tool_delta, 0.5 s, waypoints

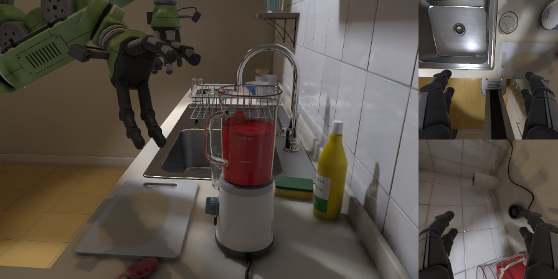R -63 101 458, 53 41 -74, -39 89 22, 122, tips 18 -69 147, 18 69 147, -18 69 147, -18 -69 147. L -110 104 912, 0 100 0, -9 0 -100, 126, tips 18 74 147, 18 -74 147, -18 -74 147, -18 74 147. Camera 419, 0 33 95, 100 0 0

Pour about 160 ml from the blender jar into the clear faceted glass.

R460481519565473462499t500501499i500500499m500501499r500500499 L500500500500500500500
